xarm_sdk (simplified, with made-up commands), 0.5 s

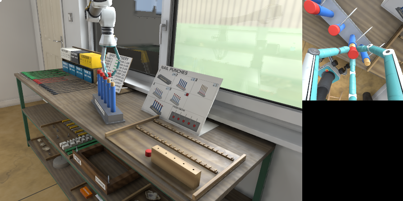R 371 -657 238, 0 0 -100, -89 -46 0, 20, tips 0 -15 197, 14 9 199, -16 9 199. Base. Camera -775 -554 509, 90 -27 -34, -27 -96 4
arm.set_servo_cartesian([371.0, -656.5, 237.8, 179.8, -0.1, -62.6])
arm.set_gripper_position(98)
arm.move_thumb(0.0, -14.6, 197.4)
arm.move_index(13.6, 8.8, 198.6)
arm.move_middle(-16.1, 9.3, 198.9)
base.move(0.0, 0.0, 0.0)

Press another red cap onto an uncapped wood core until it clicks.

arm.set_servo_cartesian([373.4, -655.4, 230.3, 177.7, -0.1, -62.6])
arm.set_gripper_position(25)
arm.move_thumb(0.0, 3.4, 191.3)
arm.move_index(-20.3, -4.3, 183.6)
arm.move_middle(17.9, -6.7, 182.9)
base.move(0.1, -0.1, 0.0)
